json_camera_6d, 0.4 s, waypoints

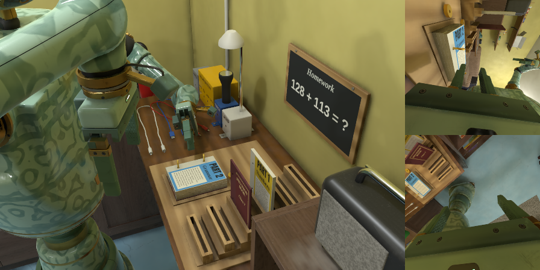R -119 38 560, 5 82 56, -9 57 -82, 110. L -39 20 1106, 9 70 -71, -20 -69 -70, 32. Base. Camera 738, -5 -82 -56
{"right": {"position": [-0.119, 0.038, 0.560], "rotation": [0.995, 0.009, -0.101, -0.088, 0.566, -0.820], "gripper": 0.110}, "left": {"position": [-0.039, 0.020, 1.106], "rotation": [0.976, -0.205, -0.074, -0.197, -0.686, -0.700], "gripper": 0.032}, "base": [0.000, 0.000, 0.000]}

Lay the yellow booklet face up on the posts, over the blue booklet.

{"right": {"position": [-0.119, 0.038, 0.560], "rotation": [0.995, 0.009, -0.101, -0.088, 0.566, -0.819], "gripper": 0.110}, "left": {"position": [-0.004, 0.002, 1.049], "rotation": [0.790, -0.491, -0.367, -0.594, -0.464, -0.658], "gripper": 0.032}, "base": [0.000, 0.000, 0.000]}
